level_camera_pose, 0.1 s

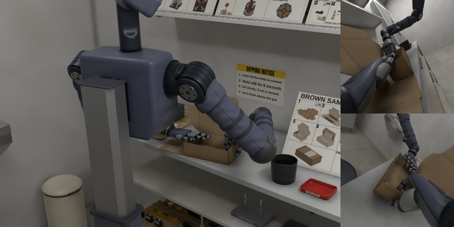R 223 844 1733, -9 99 10, -86 -13 50, 8, tips 16 26 125, 17 54 122, 7 45 58, -10 43 56, -22 41 51. L 58 881 1824, 45 81 -38, -75 57 34, 28, tips 50 -106 74, 27 -144 96, 4 -153 102, -18 -145 97, -40 -124 84. Base. Camera 878, -2 36 93, 100 4 0
R556711683491599510414487550008t500500500i500500500m500500500r500500500l500500500 L515720706545581462425557534028t500500500i500500500m500500500r500500500l500500500 B500500500

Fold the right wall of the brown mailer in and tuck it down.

R557712684491599509414487550000t500518496m500500505l501500500 L516721707544581462425557534029t501502502l500503503
